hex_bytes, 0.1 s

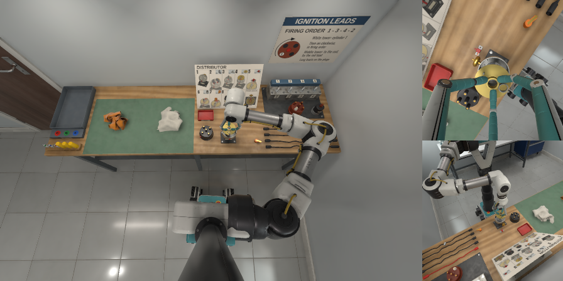R 101 963 452, 0 100 0, 0 0 -100, 23, tips 0 -18 199, 16 8 199, -15 10 199. Base. Camera 1923, 0 93 36, 100 0 0

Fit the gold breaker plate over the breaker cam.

8027FB805800800800F37800800800800800800800800800800800800
